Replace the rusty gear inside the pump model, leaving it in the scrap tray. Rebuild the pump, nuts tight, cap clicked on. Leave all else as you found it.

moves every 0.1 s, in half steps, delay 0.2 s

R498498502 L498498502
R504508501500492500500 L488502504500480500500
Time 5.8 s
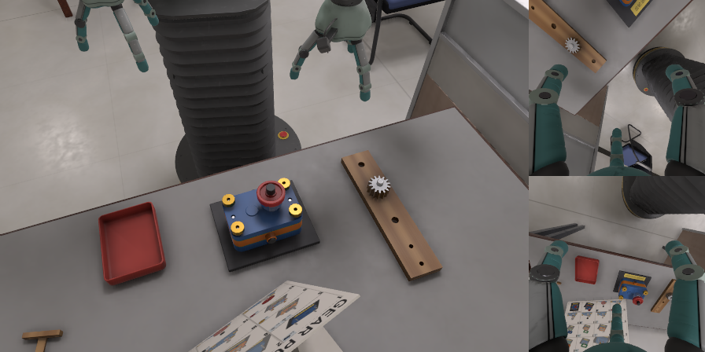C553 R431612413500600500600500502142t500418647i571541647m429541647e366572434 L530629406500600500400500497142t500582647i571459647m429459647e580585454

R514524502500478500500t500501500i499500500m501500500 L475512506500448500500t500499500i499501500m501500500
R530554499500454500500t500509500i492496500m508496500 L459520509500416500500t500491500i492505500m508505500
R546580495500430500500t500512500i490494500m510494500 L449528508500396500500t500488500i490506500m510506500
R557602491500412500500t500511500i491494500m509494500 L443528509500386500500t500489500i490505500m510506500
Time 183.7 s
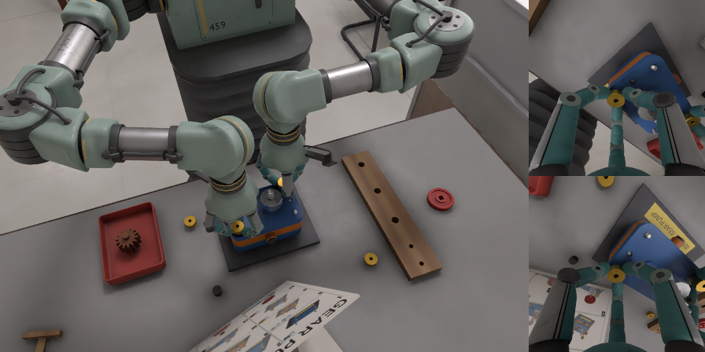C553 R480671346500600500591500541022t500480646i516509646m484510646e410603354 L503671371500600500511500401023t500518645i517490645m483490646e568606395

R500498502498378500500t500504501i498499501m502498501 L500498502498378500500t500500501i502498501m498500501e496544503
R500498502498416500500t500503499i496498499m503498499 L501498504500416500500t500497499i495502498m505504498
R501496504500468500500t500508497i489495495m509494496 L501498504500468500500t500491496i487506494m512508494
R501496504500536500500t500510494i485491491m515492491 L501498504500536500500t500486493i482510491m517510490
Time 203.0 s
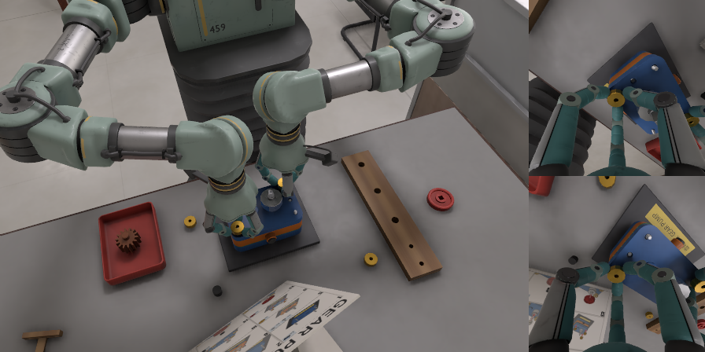C553 R479671346500600499588500548025t500479646i518509645m483511646e410602354 L503671371500600500518500402024t500519645i518490646m482491646e568606395

R501496504498416500500i498499501 L501498504500416500500t500498499i494502498m505502498
R500496502500468500500t500504501i497499501 L498498502500468500500t500492497i486506494m513507494
R500498502500536500500t500502498i496498498m505498498 L500498502500536500500t500487494i482510490m518510490
R500498502500590500500t500507496i490494495m511494495 L500496502500590500500
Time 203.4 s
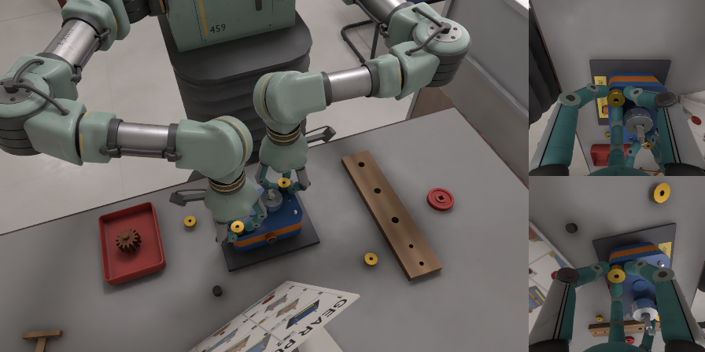C553 R479671346500600499537501593025t500479647i518510646m483510646e411598354 L503671371500600500577500437025t500520646i519490646m482490646e569612396

R501498504500620500500t500511494i486492492m515491492e502520500 L500496502500620500500
R500496502500622500500t500508496i489495494m511493494 L500496502500622500500t500492497i488507494m512506494
R500496502500584500500t500502500i496499499m503498499 L500496502500584500500t500498499i496503498m504502498
R500494502500532500500t500498501i501501501m498501501 L502496502500532500500t500501500i501500500m499500500
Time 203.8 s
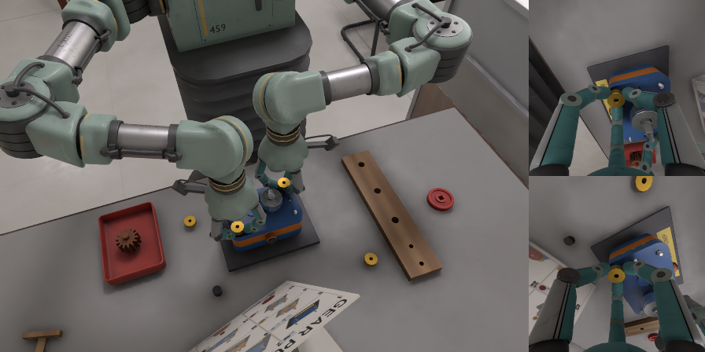C553 R480671346500600499571500570021t500481646i517508646m485510646e411600354 L503671371500600500545500411020t500517645i516491645m483491645e568608395

R500496502500464500500t500497500i503502500m497501500 L500496502498464500500t500501500i501500500m499499500
R500498502500412500500t500497500i502502500m497501500 L500496502498412500500
R500498502500380500500 L500498502500380500500
R500496502498378500500t500503501i497499501m502498501 L500500502500378500500t500503501i501499501m502500501
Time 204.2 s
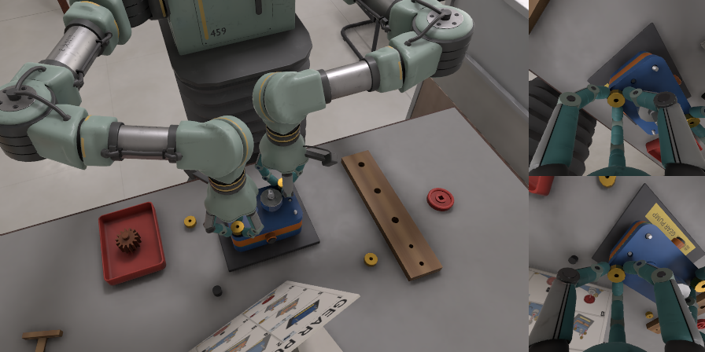C553 R480671346500600499588500548025t500479646i518510647m483511647e410601354 L503671371500600500518500402024t500519645i518490646m481490646e568606395

R501496504500416500500t500502500i497499499m503498499 L500498502500416500500
R501498504500468500500t500507498i490495496m509494496 L498498502500468500500t500502501m499499501
R500498502500536500500t500502499i497498498m503498498 L501498504500536500500t500495498i492504497m505503497
R500498502500588500500t500507498i492495497m508495497 L500498502500588500500t500488496i485508493m513508493
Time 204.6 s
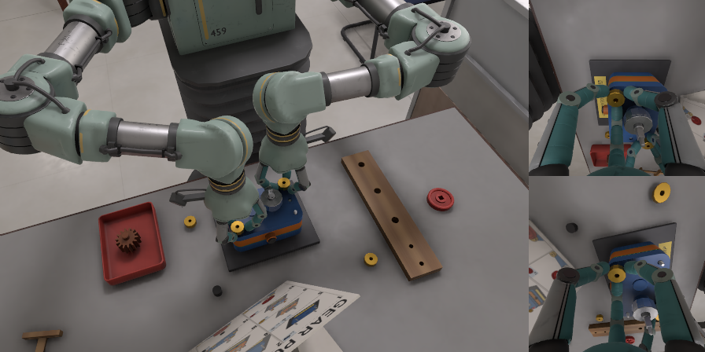C553 R480671346500600499537500593024t500480647i518510647m483510647e411597355 L503671370500600500577500436027t500521646i520489647m482490646e568611395

R500498502500620500500t500510496i488493494m512492494 L502498502500620500500t500485493i481511489m517510490
R498498502500622500500t500508496i490495495m509493495 L500496502500622500500t500491496i487509493m512507494
R498498502500584500500t500502499i497499499m503498499 L500496502500584500500t500498499i497504498m504502498
R498496502500532500500t500498500i502501500m499501500 L500496502500532500500t500503500i502500500m499499500
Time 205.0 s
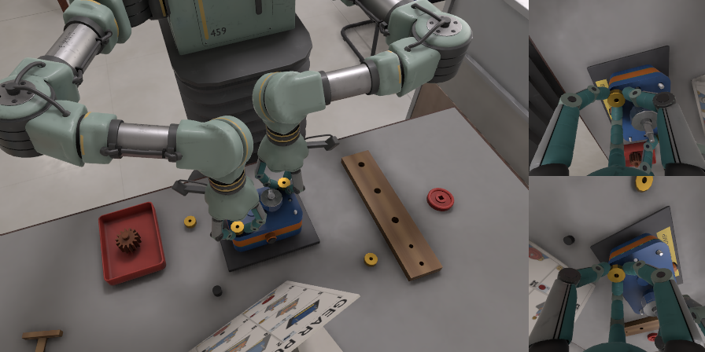C553 R480671346500600499571500571021t500481646i516509646m485510646e411600354 L503671371500600500545500411021t500517645i516489646m484491645e568608395

R500496502500464500500t500497500i503501500m497501500 L500496502498464500500i503500500m498499500
R501498504500412500500 L500496502498412500500t500502500
R501498504500380500500 L500498502500380500500
R500498502498378500500t500503501i497499501m501498501e508472499 L500498502500378500500t500499502i498502501m498499501
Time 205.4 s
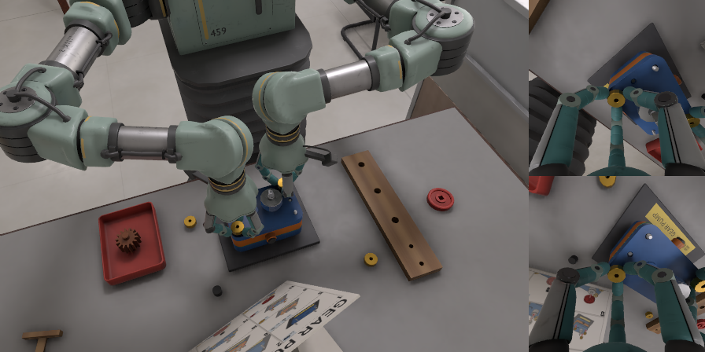C553 R480671346500600500588500548025t500479646i518510646m483511646e410602354 L503671371500600500518500402025t500520645i518488646m482489645e568605395

R500496502498416500500t500503499i496498499m503497499 L500498502500416500500e498536502
Rt500508497i489494495m511493495 Lt500502501i501500500
Rt500512494i483490490m518490490 L501502504t500497497i493504496m507504497
Rt500513494 Lt500491495i487507493m514508494
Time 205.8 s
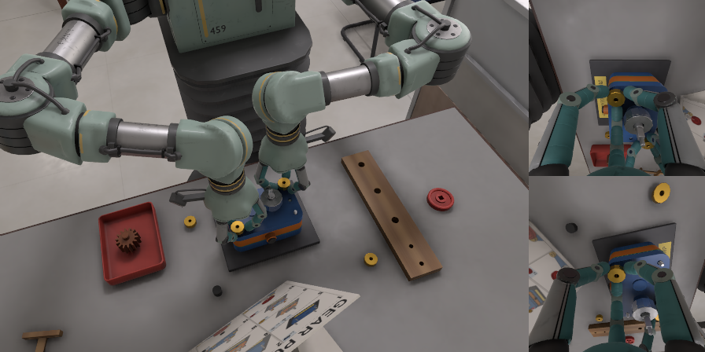C553 R480671346501600499537500593024t500480646i517510647m483510647e411597354 L503670370501600500577499436027t500520647i519489647m481489646e568610395

R500498502500500500500t500508497i491494495m511495495 L500496502500500500500t500488494i483509491m517510491
Lt500494497i488506494m509506495
hold
hold
hold
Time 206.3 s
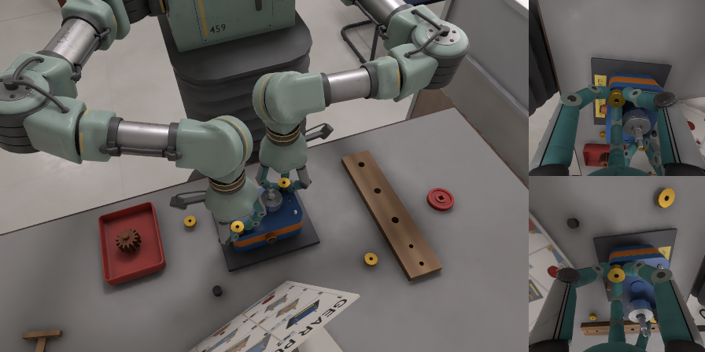C553 R480671346501600499533500595021t500481646i516509645m484509646e411597354 L503671371501600500580500440021t500518645i517491646m484491645e568612396

R500496502500546500500 L500496500500546500500
R500496502500592500500 L500496500500592500500
R498498502500624500500 L500496500500624500500t500493497i489507494m510505495
R498498502502622500500t500506497i492496496m507494496 L500496502498622500500t500494498i491506495m509504496
R498498502502584500500t500502499i497498499m502498499 L500496502498584502500t500498500i497502499m503501499
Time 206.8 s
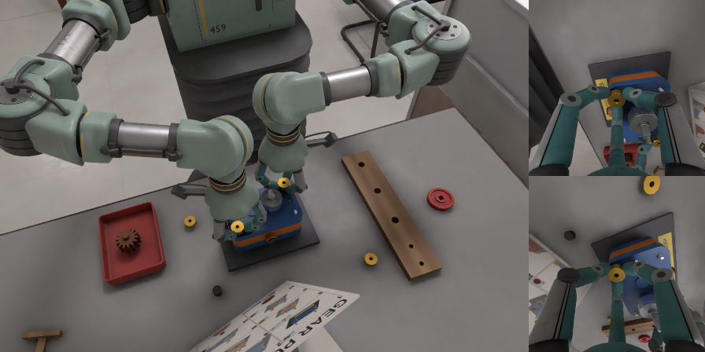C553 R480671346500600499563501577021t500481646i516509645m485510646e411599354 L503671371501600500554500416021t500518645i516490645m483491645e568610395

R499498504500532500500t500499500i501500500m499500500 L500496502500534502500t500501500i501500500m499500500
R499498504500464500500t500498500i502501500m499501500 L500496502500466500500
R501498504500412500500 L500496502500412500500
R500496502500380500500 L500498502500380500500
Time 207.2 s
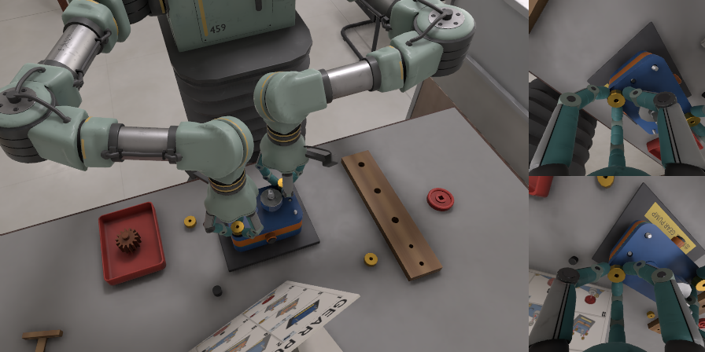C553 R480671346500600499590500543023t500480646i517509646m483510646e410602354 L503671371500600500513500401024t500519645i518489646m482490645e569605395

R500496502498378500500t500502501i498499501m499500500 L500498502500378500500t500500502i501499501m498498501
R500496502498416500500t500502500i497499500m503498499 L501498504500416500500t500500501i497502499m502501500
R500496502500468500500t500507497i490495495m511493495 L499498504500468500500t500494498i489506495m509505496
R500498502500536500500t500512494i484491491m518490491 L500498502500536500500t500489494i482510490m517509491
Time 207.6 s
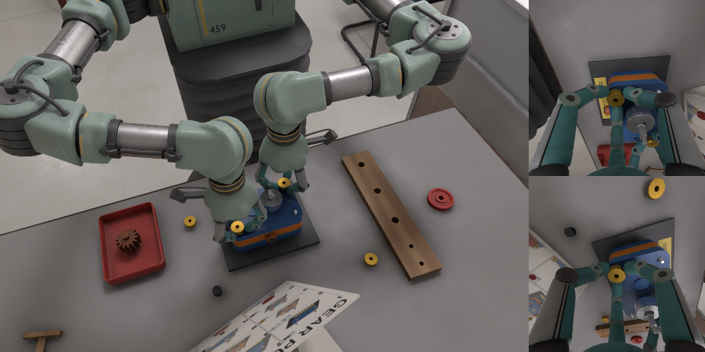C553 R479671346500600500541500591025t500480646i517510646m482511646e411599354 L503671370500600500574500433026t500519646i519489646m481490646e569610396

R500498502500588500500t500508496i490493494m512493494 L500498502500590500500t500493496i488506494m510506495
R500496502500620500500e502518500 L500496500500620500500t500494497m510504496
R500496502500622500500t500505497i492496496m507494496 L500496502500622500500t500496498i492504497m507503497
R498496502500584500500t500502499i497499499m503498499 L500496502500584500500t500498499i497502499m503501499
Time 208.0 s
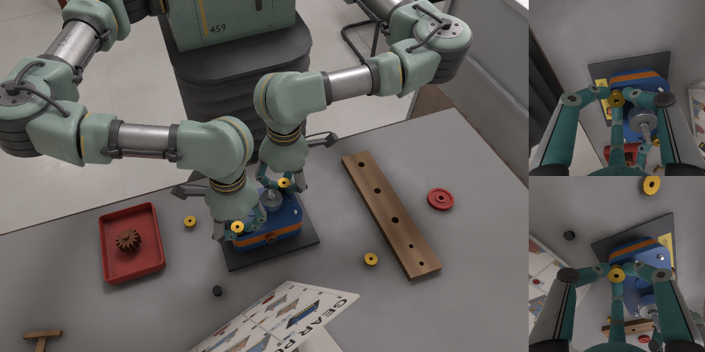C553 R480671346500600500563500577020t500481645i516509645m485510645e411599354 L503671371500600500554500416021t500518645i516491645m483491645e569609395

R498496502500532500500t500499500i500501500m499500500 L500496502500532500500t500501500i501500500m500499500
R498496502500464500500t500499500i501501500m499501500 L498498502498464500500m500499500
R501498504500412500500 L498498502498412500500
R501498504500380500500 L500498502500380500500
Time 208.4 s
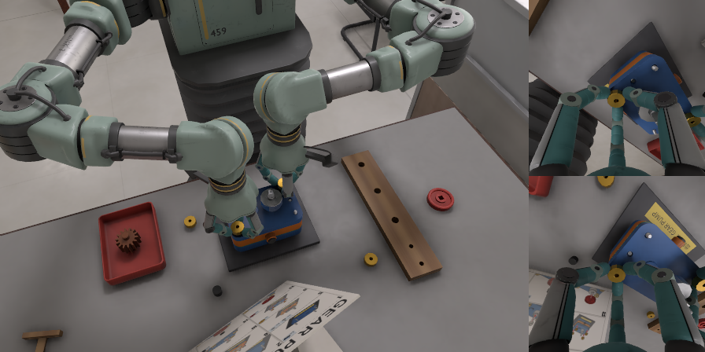C553 R480671346500600500590500543023t500480645i517510646m484511646e410602354 L503671371500600500513500401023t500519645i517490646m482491645e568605395

R500498502498378500500t500501501i502501501m498500500 L500498502500378500500t500499502i501498501m498499501
R500496502498416500500t500501500i498498499m503497499 L500498502500416500500t500498500i495502499m504502499
R500496502500468500500t500507497i490494495m511493495 L501498504500468500500t500492497i488506495m511506495
R501496504500536500500t500512495i483490491m518490491 L501498504500536500500t500490495i484509492m515508493
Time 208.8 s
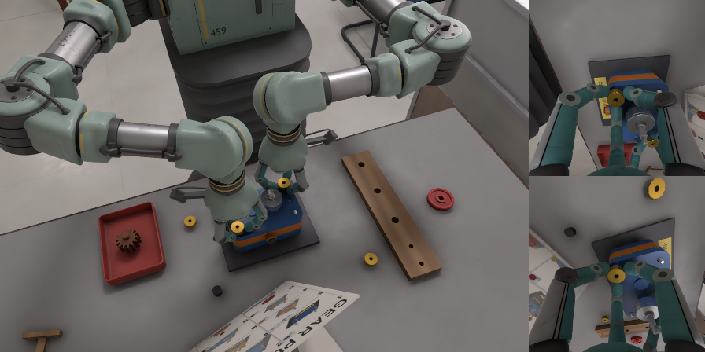C553 R479671346500600499541500591025t500479646i518510646m482511646e411598354 L503671370500600500574500433025t500519646i519490646m482490646e569610395

R500498502500590500500t500508497i489493495m512493494 L501498504500588500500t500493496i488506494m509506495
R498496502500620500500 L500496502500620500500m509505496
R498496502500622500500t500506497i492496496m508495496 L500496502500622500500t500495498i493505497m507503497
R498498502500584500500t500502499i497499499m503498499 L500496502500584500500t500498499i498502499m503500499
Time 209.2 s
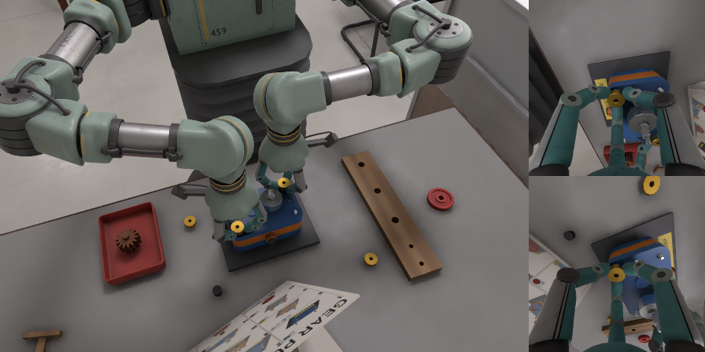C553 R480671346500600499564500577021t500481645i516508645m485509645e411599354 L503671371500600500554500416021t500518645i516490645m483492645e569609395

R499498504500532500500t500499500i501500500m499500500 L500496502500532500500t500501500i501500500m500499500
R499498504500464500500t500499500i501500500m499500500 L500496502500464500500t500502500i502500500m499499500
R501498504500412500500 L500498502500412500500t500501500
R500498502500380500500 L500498502500380500500
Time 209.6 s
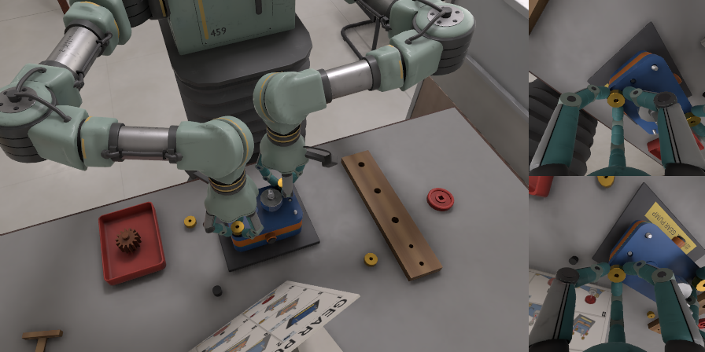C553 R480671346500600499590500543023t500480645i517509646m483510646e410602354 L503671371500600500513500401024t500519645i517489646m482491645e568604395

R500496502500378500500t500502501i502501501m500501500e508472499 L500498502498378500500t500498501i501499500m498498501
R500496502498416500500t500503499i495498498m506497498 L500498502498416498500t500499500i496501499m503501500e496532501
R500496502498468500500t500509497i488494495m513493494 L500498502500468500500t500494497i489505495m510504496
R501500504500536500500t500512493i482490490m519490489 L499502504500536500500t500489494i483510491m517509491
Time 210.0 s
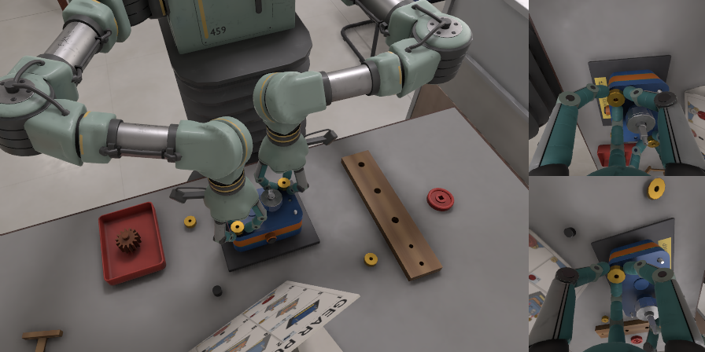C553 R479671346500600500541500591025t500480646i518510646m482510646e411599354 L503671370500600500574500433026t500519646i519489646m481490646e569609395

R500498502502588500500t500510495i486492492m516492491 L500496502500588500500t500487494i483509491m515509491
R500498502502620500500t500511495i485492492 L500496502500620500500t500493497i490506496m509505496
R499498504500622500500t500508496i488495494m512494494 L500496502500622500500t500495498i493506497m507503497
R499498504500584500500t500503499i496498498m504498498 L500496502500584500500t500499499i498503499m503500499
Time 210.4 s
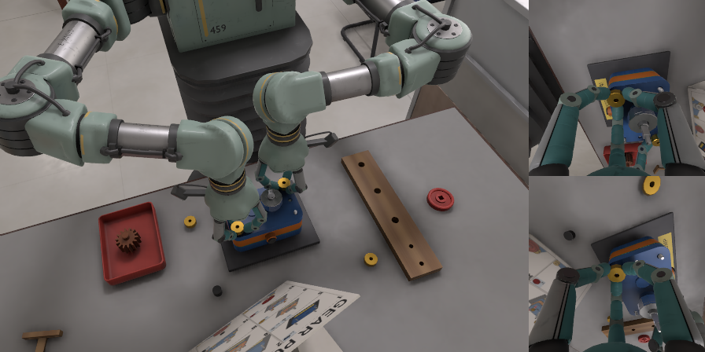C553 R480671346500600500563500578020t500481645i516508645m484508645e411599354 L503671371500600500554500416020t500517645i516489645m484492645e568610395

R499498504500534500500t500499500i501500500m499500500 L500496502500532500500t500501500i501501500m500499500
R501498504500464500500t500499500i501501500m499500500 L500498502500464500500
R501498504500412500500 L500498502498412500500
R500498502498380500500 L501498504498380500500i500501499
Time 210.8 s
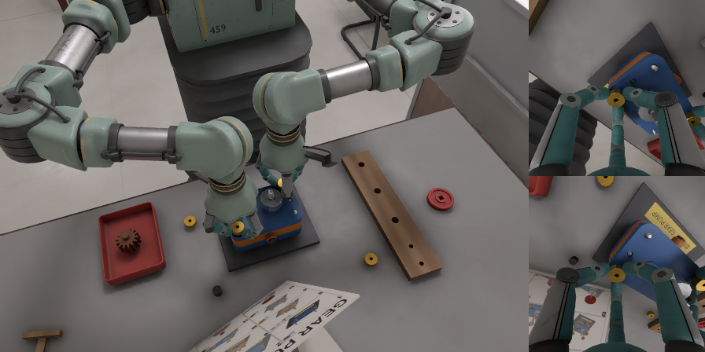C553 R480671346500600500591500542023t500480645i517509645m482509645e410602354 L503671371500600500513500401023t500519645i517489646m482492645e568604395

R500496502498378500500t500497501i499500501m499503501 L501498504500378500500t500502501i499500500m500499500
R500496502498416500500t500502500i495498499m505499499 L500498502500416500500t500497500i493503498m506503498
R500496502500468500500t500509497i489494495m512494495 L500498502500468500500t500492497i487507494m513507494
R500498502500536500500t500514494i483491490m518490490e504502499 L500498502500536500500t500487494i483510491m517510491
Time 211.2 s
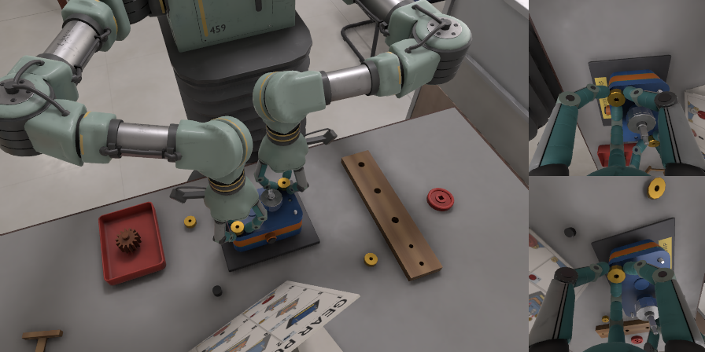C553 R479671346500600499541500591026t500478646i517509646m482510646e411599354 L503671371500600500574500433025t500520645i518490646m482490645e568610395

R500498502500588500500t500510495i487492492m514492492 L500498502500588500500t500493496i489506494m510506495
R500496502500620500500 L500496502500620500500t500494497i489506495
R500496502500622500500t500507497i490494495m510494495 L500496502500622500500t500495498i492505496m508503496
R498496502500584500500t500503499i496498498m504498498 L502496502500584500500t500498500i497502499m503501499
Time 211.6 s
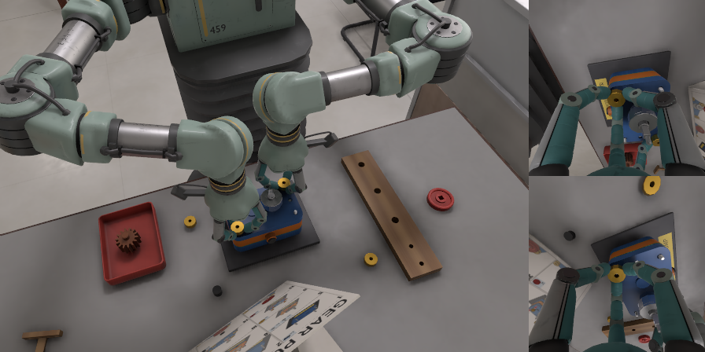C553 R480671346500600499563500577020t500481645i516508645m484509645e411598354 L503671371500600500554500416020t500518645i516491645m484492645e568609395

R499496504500532500500t500499500i500501500m499501500 L502496502500532500500t500501500i501500500m500499500
R499496504500464500500i501501500 L500496502498464500500i501500500m499500500
R501496504500412500500 L500498502498410500500
R500498502500380500500 L500498502500380500500e505544503
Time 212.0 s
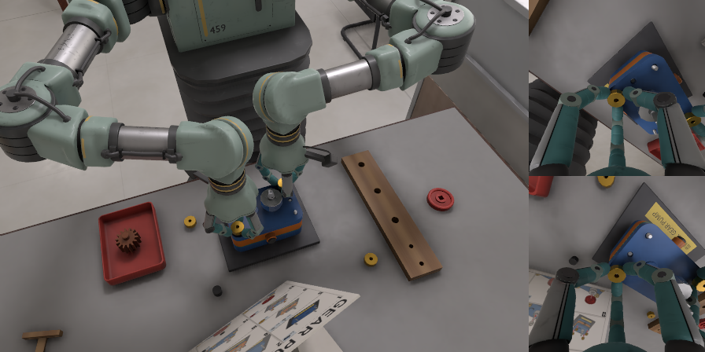C553 R479671346500600499590500543023t500480645i517510645m483510646e410602354 L503671371500600500513500401023t500519645i517489646m482491646e568604395

R500498502500378500500t500501501i502501501m499502501 L501498504500378500500t500502501i501499501m502500501
R500498502498416500500t500500501i499499500m501500500 L500498502500416500500t500499500i497501499m503500499
R500496502500468500500t500505498i492495496m509495496 L500498502500468500500t500494498i489505496m510505496
R501496504500536500500t500511495i484491492m516491492 L500498502500536500500t500488495i483510491m516509491
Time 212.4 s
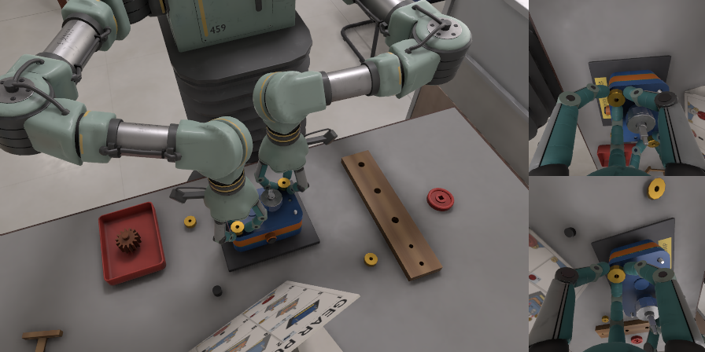C553 R479671346500600500541500591025t500479646i518510646m482511646e411598354 L503671371500600500574500433025t500520645i519490646m482490646e568610395

R500496502500588500500t500508496i490494495m511494494 L500498502500590500500t500493497i488506494m511506494
R500496502500620500500m510494495 L500496502500620500500m511505495
R500496502500622500500t500505498i493497497m507496497 L500496502500622500500t500495498i491506496m509504496
R500496502500584500500t500502499i497499499m502498499 L500496502498584500500t500498499i497502499m503501499
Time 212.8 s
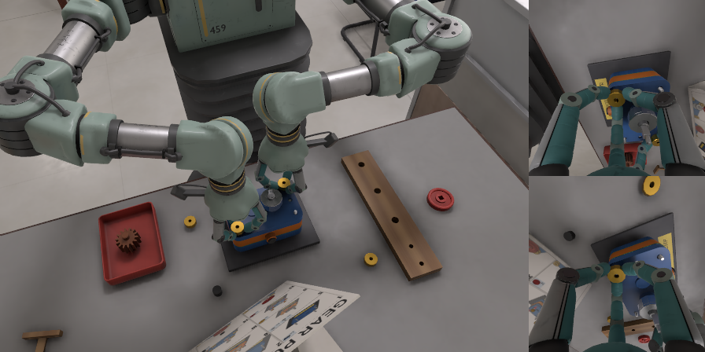C553 R480671346500600499563500577021t500481645i516508645m484509645e411599354 L503671371500600500554500416021t500517645i516490645m484491645e568609395

R501496504500532500500t500499500i501500500m499500500 L502496502498532500500t500501500i501500500m499500500
R501496504500464500500 L502498502500464500500t500502500i501500500m499499500
R501496504500412500500 L500498502500412500500t500501500
R500498502498380500500 L500498502500380500500
